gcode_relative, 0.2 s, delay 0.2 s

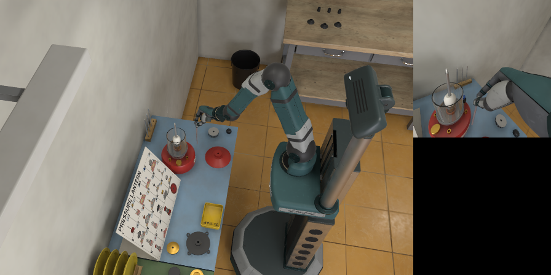R 513 -191 286, 45 23 -87, 51 -86 3, 0, tips 16 38 125, 16 55 126, 6 44 68. Base. Camera 280 920 1763, 10 -57 -81, -99 -16 0

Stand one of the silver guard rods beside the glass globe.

G91 G1 X20.4 Y29.0 Z-5.9 A-0.7 B-0.4 C4.3 S0.3
